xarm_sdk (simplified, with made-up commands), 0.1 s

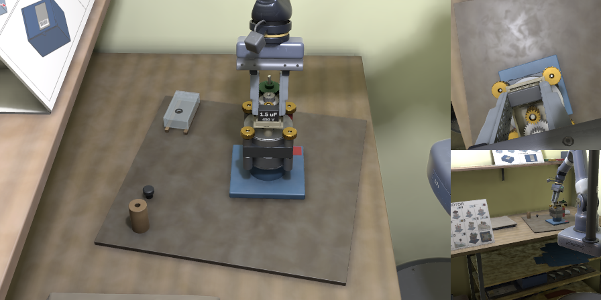R 453 -171 188, 11 28 -95, 93 -37 0, 35. Camera 823 742 942, -23 -72 -65, -95 32 -2
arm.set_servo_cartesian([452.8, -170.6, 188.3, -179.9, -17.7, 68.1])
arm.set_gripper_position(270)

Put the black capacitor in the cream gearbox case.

arm.set_servo_cartesian([452.7, -170.3, 185.3, -179.9, -17.6, 68.1])
arm.set_gripper_position(193)
